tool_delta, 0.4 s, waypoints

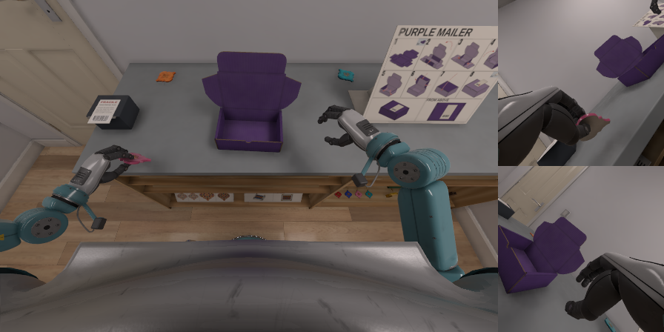R 225 384 314, -24 82 52, -35 -57 74, 41, tips 15 19 124, 21 75 126, 4 75 125. L -370 446 244, 18 73 66, -25 68 -69, 3, tips 16 -41 122, 21 -58 125, 4 -59 124. Base. Head 0 63. Camera 1280, 0 89 45, 100 0 0

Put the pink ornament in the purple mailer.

R500500500500500500500t500500500i500500500m500500500 L544446513484503530497t501488496i499511496m500504498 B500500500
